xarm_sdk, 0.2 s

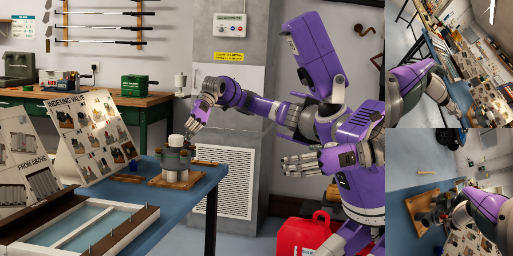R 483 -283 1012, 53 -19 -83, 34 94 0, 2, tips 15 33 124, 16 55 125, 7 45 63, -10 42 56. L 421 284 1081, 33 -93 -18, -92 -36 17, 96, tips 15 12 123, 21 -106 124, 4 -106 125, -13 -107 122. Base. Camera 1173 1318 1373, -40 -90 -18, -92 40 3
right.set_servo_cartesian([483.1, -282.7, 1012.0, -179.7, 34.2, 160.2])
right.set_gripper_position(20)
right.move_thumb(15.0, 32.9, 123.9)
right.move_index(16.1, 55.5, 125.2)
right.move_middle(6.6, 44.9, 62.9)
right.move_ring(-10.1, 42.4, 55.8)
left.set_servo_cartesian([420.6, 283.6, 1081.2, 136.1, -75.7, -25.6])
left.set_gripper_position(850)
left.move_thumb(15.0, 12.0, 123.1)
left.move_index(21.1, -105.6, 124.2)
left.move_middle(4.0, -106.2, 125.3)
left.move_ring(-12.6, -106.9, 121.5)
base.move(0.0, 0.0, 0.0)

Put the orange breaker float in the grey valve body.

right.set_servo_cartesian([483.2, -282.8, 1012.2, -179.7, 34.2, 160.2])
right.set_gripper_position(15)
right.move_thumb(14.5, 32.4, 123.9)
right.move_index(16.1, 55.6, 125.3)
right.move_middle(6.6, 44.8, 62.7)
right.move_ring(-10.0, 42.4, 55.7)
left.set_servo_cartesian([420.6, 283.5, 1081.1, 136.0, -75.7, -25.6])
